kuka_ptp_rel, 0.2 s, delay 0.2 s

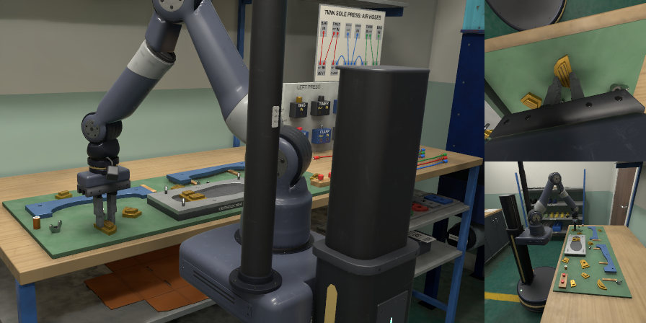R joints -31 41 99 -1 41 -155, 412 212 34, 0 -1 -100, -11 99 -1, 19. Torso joints 522. Base. Camera -617 653 457, 75 -62 -24, -63 -78 4

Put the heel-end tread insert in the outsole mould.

PTP_REL {A1 0.51, A2 -3.32, A3 -0.17, A4 0.61, A5 3.30, A6 1.02}
GRIP(9.4)
